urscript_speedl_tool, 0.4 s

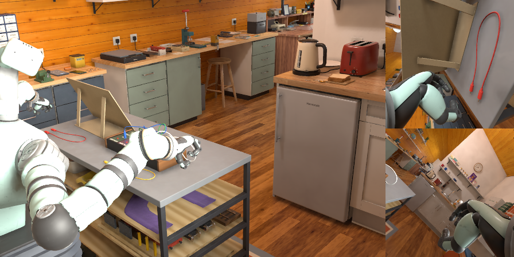R -15 496 1063, 36 87 35, 62 -50 60, 12, tips 14 22 90, 14 56 91, 6 37 62. L -768 629 1949, -35 85 40, -75 0 -66, 12, tips 14 -22 90, 14 -57 91, 5 -37 62. Base. Camera 748, -1 35 94, 100 4 0

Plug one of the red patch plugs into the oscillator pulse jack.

speedl(in_tool([0.000, 0.000, 0.000, 0.00, 0.00, 0.00]), a=5) # right
rq_move(215) # right
set_thumb([0.000, 0.000, 0.000]) # right
set_index([0.000, 0.000, 0.000]) # right
set_middle([0.000, 0.000, 0.000]) # right
speedl(in_tool([0.020, -0.039, 0.179, 0.02, -0.42, -0.02]), a=5) # left
rq_move(217) # left
set_thumb([0.000, 0.000, 0.000]) # left
set_index([0.000, 0.000, 0.000]) # left
set_middle([0.000, 0.000, 0.000]) # left
set_base([0.000, 0.000, 0.000])
